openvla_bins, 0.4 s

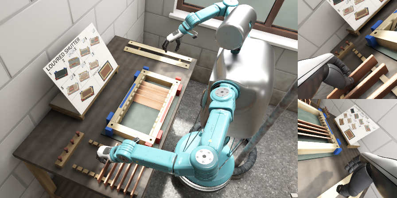R 140 -311 1484, -7 65 76, -99 7 -15, 49, tips 15 14 124, 21 79 126, 4 79 125. L -183 276 1051, -7 64 76, 93 32 -19, 2, tips 15 -39 124, 21 -56 125, 4 -56 125. Base. Camera 1040, 7 -65 -76

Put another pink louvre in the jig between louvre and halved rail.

128 128 128 128 128 128 133 128 128 128 128 128 128 128 128 128 149 74 129 120 157 141 0 128 128 128 128 129 127 128 129 128 128 128 128
